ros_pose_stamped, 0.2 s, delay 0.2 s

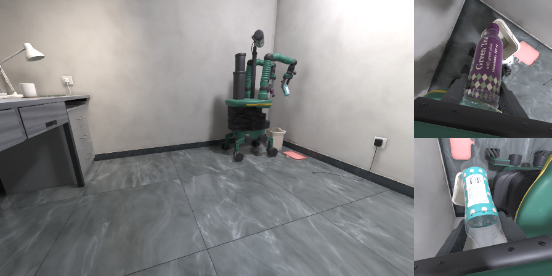R 368 -122 828, -9 33 -94, -97 -25 0, 62. L 368 148 826, -13 -5 -99, 34 -94 0, 58. Base. Camera -1080 -1895 822, 26 93 -28, 96 -28 -2
right_pose: {position: {x: 0.3677, y: -0.1220, z: 0.8277}, orientation: {x: -0.780, y: 0.602, z: 0.137, w: 0.106}}
right_gripper: {position: 0.0618}
left_pose: {position: {x: 0.3678, y: 0.1483, z: 0.8259}, orientation: {x: 0.982, y: 0.174, z: -0.070, w: 0.011}}
left_gripper: {position: 0.0581}
base: {forward: 0.0000, left: 0.0000, turn_left: 0.000}

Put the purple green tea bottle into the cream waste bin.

right_pose: {position: {x: 0.3674, y: -0.1217, z: 0.8102}, orientation: {x: -0.780, y: 0.601, z: 0.137, w: 0.105}}
right_gripper: {position: 0.0526}
left_pose: {position: {x: 0.3673, y: 0.1485, z: 0.8082}, orientation: {x: 0.982, y: 0.174, z: -0.071, w: 0.012}}
left_gripper: {position: 0.0482}
base: {forward: 0.0002, left: -0.0001, turn_left: 0.000}
